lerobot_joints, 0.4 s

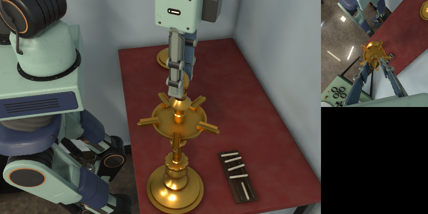R joints 37 -1 -4 118 0 63 172, 301 -231 1103, 0 0 -100, 53 85 0, 40. Torso joints 374. Base. Camera 193 -650 1466, 12 69 -71, 99 -17 0
{"j1.pos": 36.6, "j2.pos": -1.0, "j3.pos": -3.7, "j4.pos": 117.6, "j5.pos": -0.2, "j6.pos": 63.5, "j7.pos": 172.1, "grip.pos": 29, "t1.pos": 374.2, "forward.pos": 0.0, "left.pos": 0.0, "turn_left.pos": 0.0}

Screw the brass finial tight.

{"j1.pos": 36.2, "j2.pos": -1.1, "j3.pos": -4.1, "j4.pos": 117.7, "j5.pos": -0.3, "j6.pos": 63.4, "j7.pos": 155.1, "grip.pos": 30, "t1.pos": 374.2, "forward.pos": -0.1, "left.pos": -0.1, "turn_left.pos": 0.0}
